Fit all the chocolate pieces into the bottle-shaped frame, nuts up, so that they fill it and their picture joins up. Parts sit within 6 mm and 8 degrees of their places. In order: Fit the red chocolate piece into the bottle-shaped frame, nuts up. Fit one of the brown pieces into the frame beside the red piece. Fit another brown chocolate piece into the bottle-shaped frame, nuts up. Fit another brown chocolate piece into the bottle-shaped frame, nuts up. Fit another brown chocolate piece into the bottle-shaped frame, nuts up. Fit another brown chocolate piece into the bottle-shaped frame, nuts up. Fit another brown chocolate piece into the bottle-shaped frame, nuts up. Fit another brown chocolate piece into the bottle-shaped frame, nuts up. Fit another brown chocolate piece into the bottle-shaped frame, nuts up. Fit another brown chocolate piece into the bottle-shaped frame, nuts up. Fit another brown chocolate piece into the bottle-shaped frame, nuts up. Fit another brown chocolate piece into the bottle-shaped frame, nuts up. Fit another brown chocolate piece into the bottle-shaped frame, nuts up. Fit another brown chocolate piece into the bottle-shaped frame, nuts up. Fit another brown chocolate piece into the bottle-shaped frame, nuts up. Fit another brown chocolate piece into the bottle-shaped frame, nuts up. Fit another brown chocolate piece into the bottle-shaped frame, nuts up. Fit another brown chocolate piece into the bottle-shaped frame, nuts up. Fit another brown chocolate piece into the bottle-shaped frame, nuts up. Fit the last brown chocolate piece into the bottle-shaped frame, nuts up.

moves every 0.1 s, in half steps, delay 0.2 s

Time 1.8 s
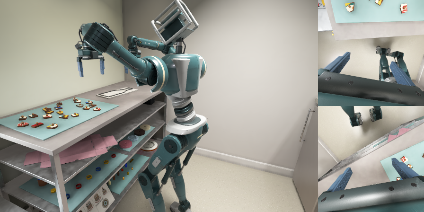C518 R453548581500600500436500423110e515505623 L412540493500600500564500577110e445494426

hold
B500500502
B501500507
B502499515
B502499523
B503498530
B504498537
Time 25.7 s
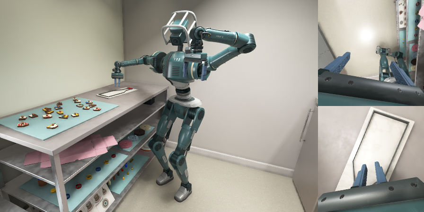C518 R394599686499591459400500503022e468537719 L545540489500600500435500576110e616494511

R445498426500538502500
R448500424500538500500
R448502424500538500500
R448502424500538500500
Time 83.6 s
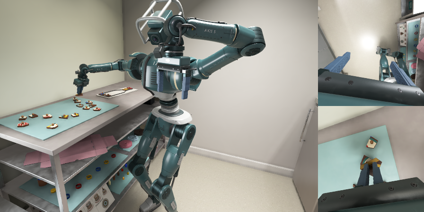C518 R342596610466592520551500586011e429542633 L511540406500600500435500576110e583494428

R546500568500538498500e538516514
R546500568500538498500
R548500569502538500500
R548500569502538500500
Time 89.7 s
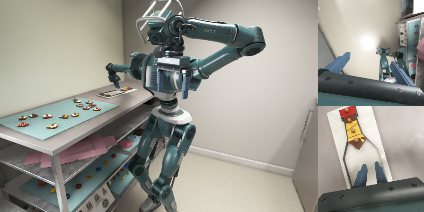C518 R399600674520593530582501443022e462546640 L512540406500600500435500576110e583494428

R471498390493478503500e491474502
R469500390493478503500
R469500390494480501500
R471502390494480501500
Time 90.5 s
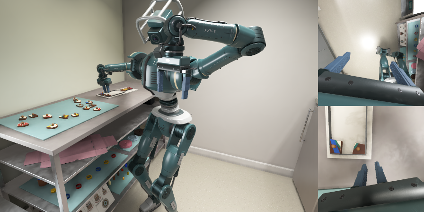C518 R387600627507596527596501472022e452542640 L512540406500600500435500576110e583493428

R470504392494480501500e434498483
R471506390494480501500e427496477
R471508390494478501500e422494470
R472508395494478501500
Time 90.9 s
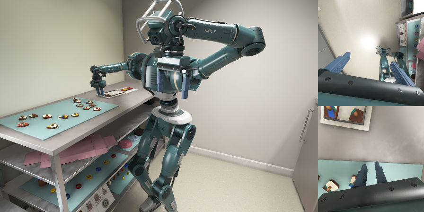C518 R380601604503597524599500486022e438541637 L512540406500600500435500576110e583494428

R476508406494482501500
R481508421496486499500
R487510444496490499500
R490512467498494500500
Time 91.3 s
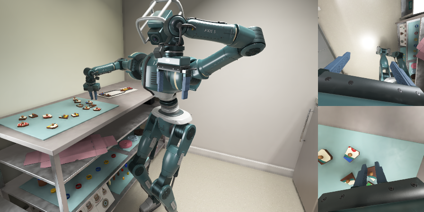C518 R375603584500598521600500500022e423538630 L511540406500600500435500576110e583494428

R494508487
hold
hold
hold
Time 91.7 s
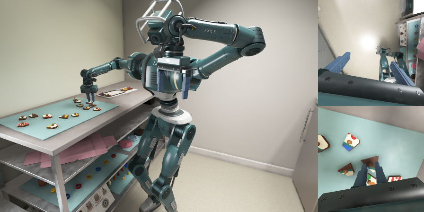C518 R373604580500598520600500503022e419537627 L511540406500600500435500576110e583494428

hold
R500510500
R502522502498500502500
R502528502
R500526500
R498518500
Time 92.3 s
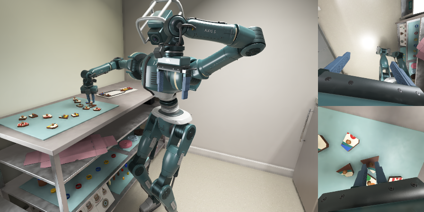C518 R374607580499598519600500503022e419537628 L511540406500600500435500576110e583494428

R500508500
R500502500
hold
R500500500500498500488
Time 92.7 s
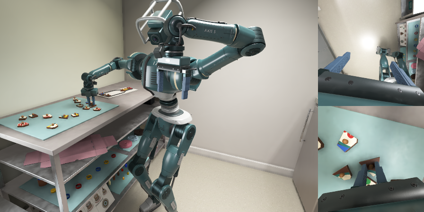C518 R374611580499598519600500503022e418537627 L511540406500600500435500576110e583494428

hold
R500500500500500500500
hold
R500500500500500500497
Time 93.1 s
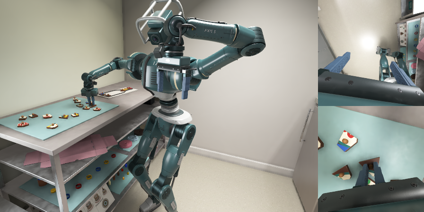C518 R374611580499598519600500503012e418537627 L511540406500600500435500576110e583494428

hold
hold
R500482500
R500464502
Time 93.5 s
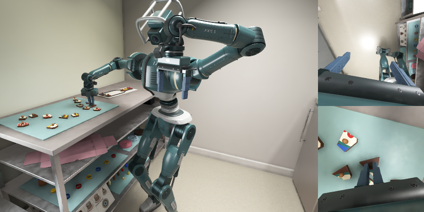C518 R374611580499598519600500503011e418537627 L511540406500600500435500576110e583494428

R503452507
R505450517e524512515
R506460540500496500500
R510476565500492498500
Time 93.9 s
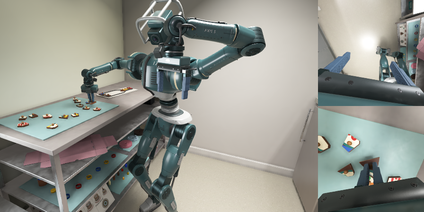C518 R374601582499598519600501503011e422538629 L511540406500600500435500576110e583494428

R515488589500492498500
R519492602500490500500e583520535
R520492606502490500500
R518494605502490500500
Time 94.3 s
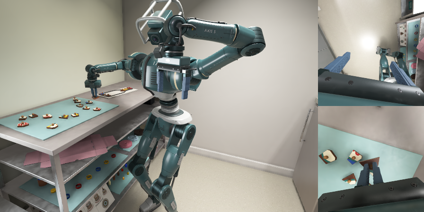C518 R377598599498598519600500510011e437542636 L511540406500600500435500576110e583493428

R517494607502490500500
R519496608500490500500e573504514
R520496606500488500500e564508509
R518498605502488500500e556506505
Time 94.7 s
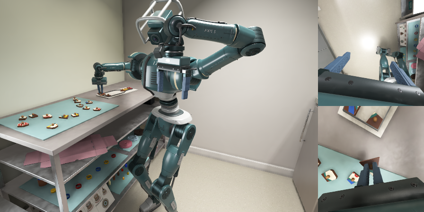C518 R381596622496598519599500517011e453543640 L511540406500600500435500576110e583494428

R518498605502490500500e548498503
R518500605500490500500e542498502
R518500605500490500500e535498501
R518502605502488500500e524494501
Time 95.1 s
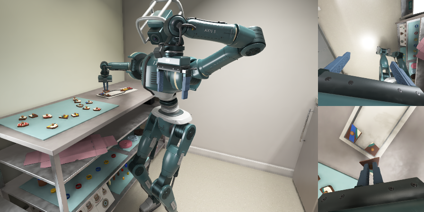C518 R386596644495598519597501525011e464543641 L511540406500600500435500576110e583494428

R518502605502488500500e520496500
R520504606502490500500e510500500
R520504606500490500500
R518506604500488500500
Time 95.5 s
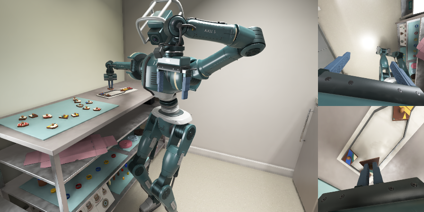C518 R390597667493598518595501532011e468543641 L511540406500600500435500576110e583494428

R516506603502488500500
R516506603502490500500e472506498
R515506591502492500500
R513508576502492500500
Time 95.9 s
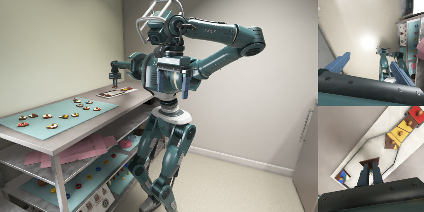C518 R394598689491598518592501540011e464542641 L512540406500600500435500576110e583494428

R508510551502494500500
R504516529500496500500
R500528512
R497534504
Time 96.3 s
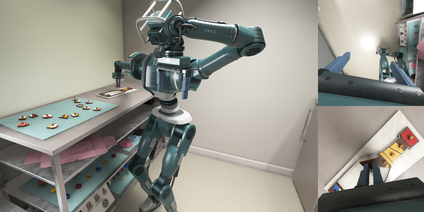C518 R397600701490598518590501544011e457543641 L511540406500600500435500576110e583494428

R498526500
R500512500
hold
hold
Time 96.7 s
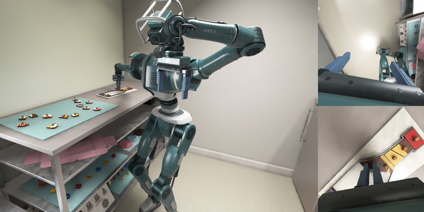C518 R397606702490598518590501544011e456545640 L511540406500600500435500576110e583494428

hold
R500502500
R498504500
R498508500
R498510500
R500510500
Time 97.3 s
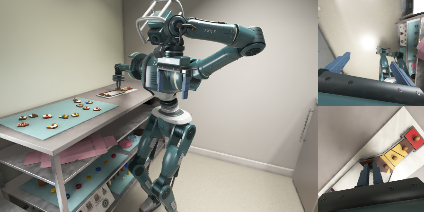C518 R397606702490598518590501544011e456546640 L511540406500600500435500576110e583494428

R500510500
R500510500
R502508502
R502506502
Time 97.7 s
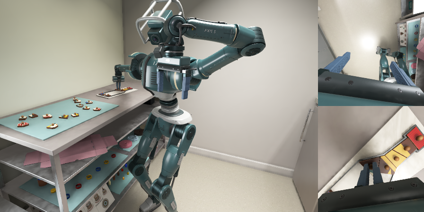C518 R397609702490598518590501544011e455547640 L511540406500600500435500576110e583494428

R500504502
hold
R500502500
hold
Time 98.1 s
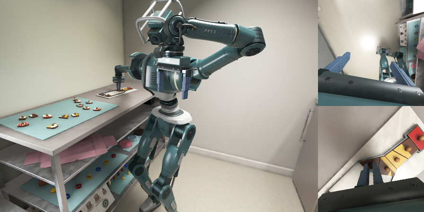C518 R397610702490598518590501544011e455547640 L511540406500600500435500576110e583494428

hold
R500500500500500500511
hold
hold
hold
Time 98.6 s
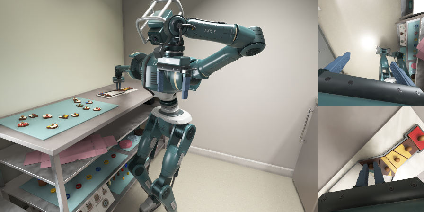C518 R397610702490598518590501544022e455547640 L511540406500600500435500576110e583494428

R500494500
R500484500
R499476496
R498470487
R494472470498500500500e520494504
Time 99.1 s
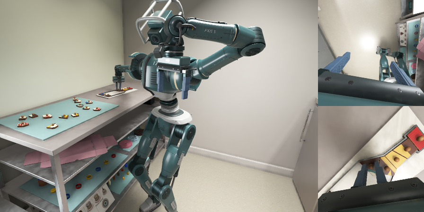C518 R397608702490598518590501544022e455546640 L511540406500600500435500576110e583494428

R488482449498502500500
R480490425498504500500
R478492406496504497500
R474494395496504497500e520502500
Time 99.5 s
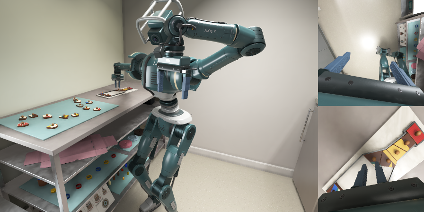C518 R394603694491598517590501543022e461544641 L511540406500600500435500576110e583494428

R474496393496504497500
R474498393496504499500
R475496391494504499500
R473496391494504499500e486504499
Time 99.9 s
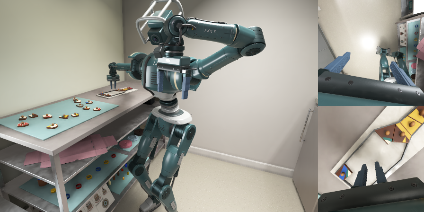C518 R389602672493599515592501540022e465544641 L511540406500600500435500576110e583493428

R472496393496504497500e480510498
R472498393496504497500
R472498393496504499500
R474498393496504499500
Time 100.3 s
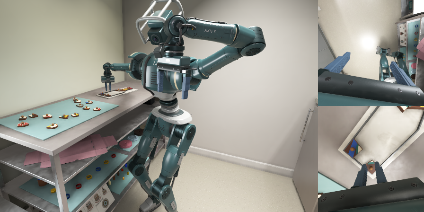C518 R383601649494599513593500537022e461545640 L511540406500600500435500576110e583494428

R474498393494504499500e454502495
R474498393495504497500e447504491
R472498393496504499500e441502488
R474500393496504499500e438494486
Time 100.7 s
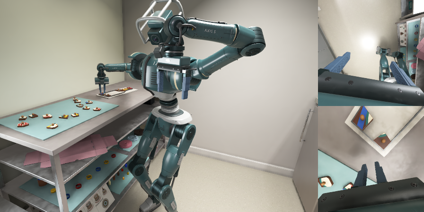C518 R377600626495599510594501535022e451545640 L512540406500600500435500576110e583494428

R474502393496504499500e431494480
R474500393496504499500e427492475
R473502391496504499500
R475502391496504499500
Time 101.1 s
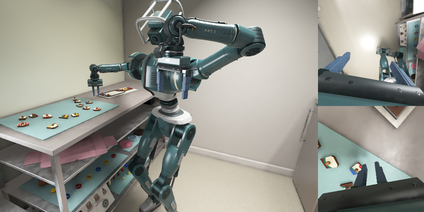C518 R371600603497600508595501532022e436543636 L512540406500600500435500576110e583494428

R474502393496504499500
R474502393494504499500
R474504393494504499500
R474504393496504499500
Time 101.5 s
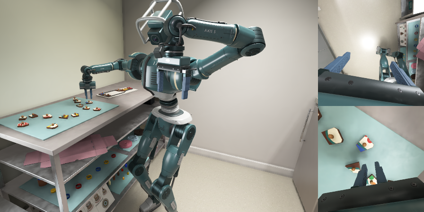C518 R365601580498600506596501529022e419538627 L511540406500600500435500576110e583494428

R474502393496504499500
R475504391496504499500
R473504391496504499500e439474417
R474504393496504499500e444472411
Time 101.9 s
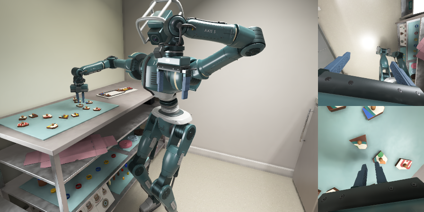C518 R360601557499600503597500526022e403533613 L511540406500600500435500576110e583494428

R474502393496504499500e451482409
R477504400496504499500e460492413
R479508412496504499500e470498423
R483508433e483498444
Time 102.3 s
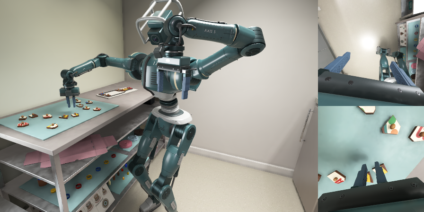C518 R354602534500600501597500523022e391529593 L512540406500600500435500576110e583494428

R490512457e489502461
R494510478498500502500e494500478
Re499500496
hold
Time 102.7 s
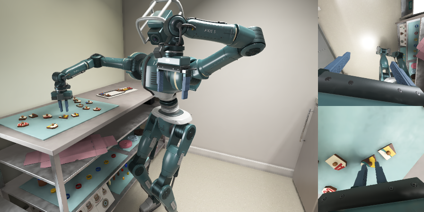C518 R350605522500600500598500521022e388529583 L511540406500600500435500576110e583494428

R500500500
hold
R500506500
R502516502
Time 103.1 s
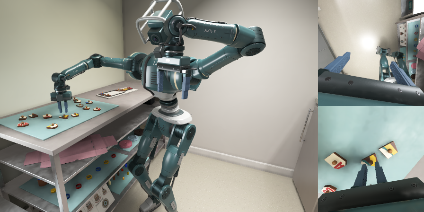C518 R350605521500600499598500521022e388529583 L511540406500600500435500576110e583493428

R502526502
R500528500500502500500
R500524500
R500514500
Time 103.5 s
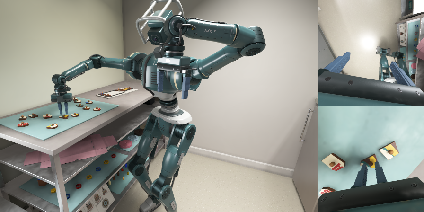C518 R350609522500600499598500521022e388531583 L511540406500600500435500576110e583494428

hold
hold
R500500500500500500488
hold
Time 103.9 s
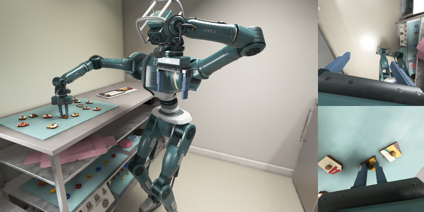C518 R350611522500600499598500520022e388531583 L511540406500600500435500576110e583493428

hold
hold
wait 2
R500482500
R502464502
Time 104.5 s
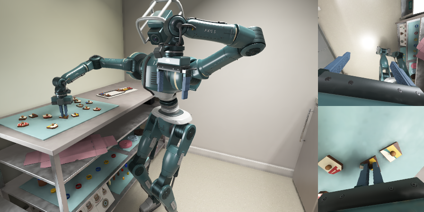C518 R350611522500600499598500520011e388531583 L511540406500600500435500576110e583493428

R503450507
R505448517
R511460539500502500500
R520478563500504498500
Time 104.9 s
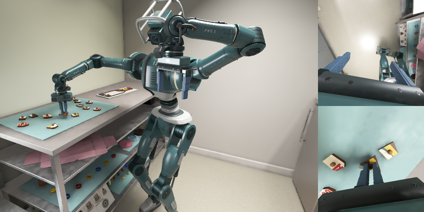C518 R351603523500600499598500520011e389528586 L511540406500600500435500576110e583493428

R526490583500506498500
R530492596500506500500
R533494602500506500500
R535496603500506500500
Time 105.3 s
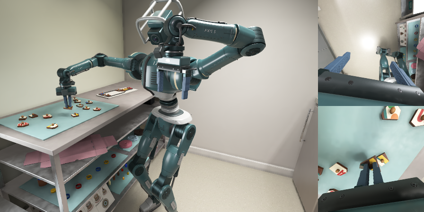C518 R355599537500600499599500517011e396530603 L511540406500600500435500576110e583493428

R533496602500506498500
R533496602500506498500
R533496602500508500500e576534568
R533498602500508500500e581540563
